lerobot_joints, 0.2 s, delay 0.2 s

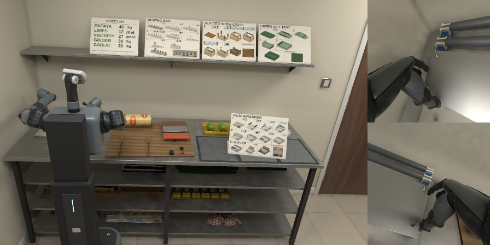R joints 58 10 -48 60 24 -64 69, 734 53 78, 3 27 -96, 99 -16 -2, 53, tips 13 -1 124, 28 92 125, 6 44 73, -13 40 66. L joints 54 46 -37 55 44 -83 59, 706 424 93, -19 -20 -96, -64 -72 28, 52, tips 17 1 124, 28 -92 125, 6 -44 75, -13 -40 66. Torso joints 677. Base. Camera -1492 -460 1131, 90 -9 -43, -8 -100 6
{"right_j1.pos": 58.5, "right_j2.pos": 9.5, "right_j3.pos": -47.7, "right_j4.pos": 59.7, "right_j5.pos": 23.5, "right_j6.pos": -63.7, "right_j7.pos": 68.9, "right_grip.pos": 55, "right_thumb_x.pos": 13.4, "right_thumb_y.pos": -1.0, "right_thumb_z.pos": 123.8, "right_index_x.pos": 27.7, "right_index_y.pos": 92.4, "right_index_z.pos": 125.1, "right_middle_x.pos": 5.6, "right_middle_y.pos": 44.0, "right_middle_z.pos": 73.4, "right_ring_x.pos": -13.1, "right_ring_y.pos": 40.3, "right_ring_z.pos": 65.6, "left_j1.pos": 54.2, "left_j2.pos": 45.7, "left_j3.pos": -36.6, "left_j4.pos": 55.1, "left_j5.pos": 44.2, "left_j6.pos": -82.6, "left_j7.pos": 59.1, "left_grip.pos": 54, "left_thumb_x.pos": 17.1, "left_thumb_y.pos": 0.6, "left_thumb_z.pos": 123.7, "left_index_x.pos": 27.6, "left_index_y.pos": -91.7, "left_index_z.pos": 125.5, "left_middle_x.pos": 5.6, "left_middle_y.pos": -43.8, "left_middle_z.pos": 75.4, "left_ring_x.pos": -13.1, "left_ring_y.pos": -40.4, "left_ring_z.pos": 66.2, "t1.pos": 676.6, "forward.pos": 0.0, "left.pos": 0.0, "turn_left.pos": 0.0}

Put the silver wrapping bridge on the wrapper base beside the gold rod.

{"right_j1.pos": 58.1, "right_j2.pos": 9.7, "right_j3.pos": -47.6, "right_j4.pos": 60.7, "right_j5.pos": 23.3, "right_j6.pos": -63.9, "right_j7.pos": 69.1, "right_grip.pos": 55, "right_thumb_x.pos": 17.6, "right_thumb_y.pos": -1.2, "right_thumb_z.pos": 124.3, "right_index_x.pos": 28.1, "right_index_y.pos": 92.6, "right_index_z.pos": 125.0, "right_middle_x.pos": 5.6, "right_middle_y.pos": 44.0, "right_middle_z.pos": 73.3, "right_ring_x.pos": -13.1, "right_ring_y.pos": 40.4, "right_ring_z.pos": 65.5, "left_j1.pos": 53.3, "left_j2.pos": 46.0, "left_j3.pos": -36.2, "left_j4.pos": 57.0, "left_j5.pos": 44.3, "left_j6.pos": -83.0, "left_j7.pos": 59.4, "left_grip.pos": 51, "left_thumb_x.pos": 17.2, "left_thumb_y.pos": 0.7, "left_thumb_z.pos": 123.6, "left_index_x.pos": 27.6, "left_index_y.pos": -84.6, "left_index_z.pos": 125.5, "left_middle_x.pos": 5.6, "left_middle_y.pos": -44.5, "left_middle_z.pos": 74.9, "left_ring_x.pos": -13.1, "left_ring_y.pos": -40.4, "left_ring_z.pos": 66.1, "t1.pos": 676.7, "forward.pos": 0.0, "left.pos": 0.0, "turn_left.pos": 0.0}
